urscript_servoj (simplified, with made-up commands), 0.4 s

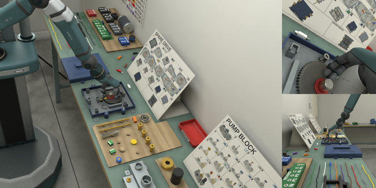R joints -65 43 110 -9 -3, 288 522 34, 3 -1 -100, 39 92 0, 41, tips 15 18 124, 24 75 125, 7 74 125. Torso joints 677. Base. Camera 1366 91 1109, -65 36 -67, 39 91 12
servoj([-1.1344, 0.7435, 1.9131, -0.1652, -0.0461])
rq_move(145)
set_thumb([0.015, 0.018, 0.124])
set_index([0.024, 0.075, 0.125])
set_middle([0.007, 0.074, 0.125])
set_torso([0.677])
set_base([0.000, 0.000, 0.0000])

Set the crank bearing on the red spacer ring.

servoj([-1.1328, 0.7138, 1.9165, -0.1391, -0.0474])
rq_move(150)
set_thumb([0.016, 0.020, 0.124])
set_index([0.024, 0.074, 0.125])
